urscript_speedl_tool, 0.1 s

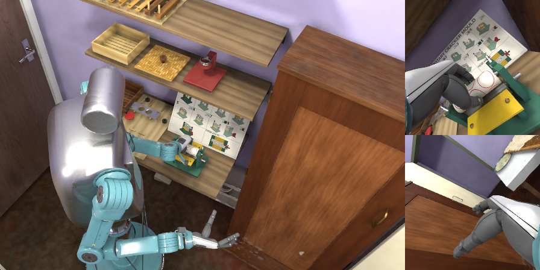R 181 1222 576, 67 -14 73, 73 31 -61, 96, tips 15 -12 123, 21 106 124, 4 106 125. L 33 1416 1076, 15 94 31, -42 34 -84, 37, tips 14 -22 124, 20 -73 125, 4 -74 125. Base. Camera 1534, 6 77 63, 100 -8 0

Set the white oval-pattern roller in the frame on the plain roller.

speedl(in_tool([0.000, 0.000, 0.000, 0.00, 0.00, 0.00]), a=5) # right
rq_move(0) # right
set_thumb([0.000, 0.000, 0.000]) # right
set_index([0.000, 0.000, 0.000]) # right
set_middle([0.000, 0.000, 0.000]) # right
speedl(in_tool([0.000, 0.001, 0.006, 0.00, 0.00, 0.00]), a=5) # left
rq_move(195) # left
set_thumb([-0.016, 0.194, 0.074]) # left
set_index([0.002, -0.123, 0.040]) # left
set_middle([-0.003, -0.066, 0.022]) # left
set_base([0.000, 0.000, 0.00])
